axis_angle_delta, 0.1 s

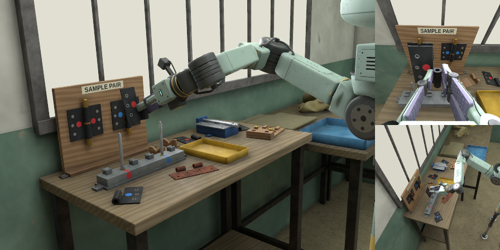R 628 436 202, 87 26 -41, 29 -96 1, 19. Base. Camera -300 841 390, 84 -49 -24, -51 -86 -4

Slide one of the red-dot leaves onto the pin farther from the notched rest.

position: -0.6 4.8 -0.3; rotation: 0.34 -0.94 0.00 8.6; gripper: 0.0
